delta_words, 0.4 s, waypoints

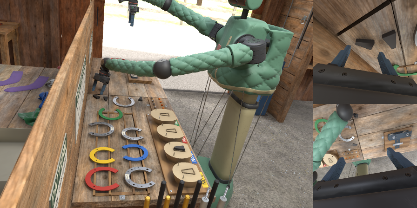R -135 295 1811, 0 100 0, -20 0 98, 110. L -312 772 1636, -21 92 -34, 83 -1 -56, 72. Base. Camera 1664, 7 44 89, 99 -15 0

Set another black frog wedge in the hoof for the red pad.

R right 1 up 1 near 3 tipaway 0 L left 3 down 3 near 1 tipleft 1 B500500500
